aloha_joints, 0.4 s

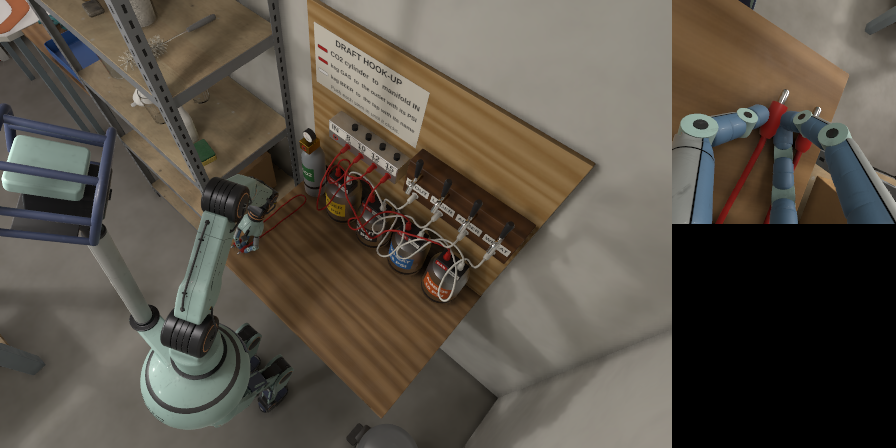R joints -25 40 102 16 58 -75, 289 235 16, -54 8 -84, 5 100 6, 7, tips 0 -24 145, 6 1 147, -4 2 146. Torso joints 227. Base. Camera 4 -505 1444, 36 33 -87, 68 -74 0
[-0.434, 0.693, 1.785, 0.279, 1.018, -1.301, 0.05, 0.000, -0.024, 0.145, 0.006, 0.001, 0.147, -0.004, 0.002, 0.146, 0.227, 0.000, 0.000, 0.000]

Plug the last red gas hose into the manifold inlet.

[-0.424, 0.627, 1.767, 0.273, 1.091, -1.295, 0.23, 0.000, 0.003, 0.131, -0.030, -0.017, 0.113, 0.029, -0.017, 0.114, 0.227, 0.000, 0.000, 0.000]
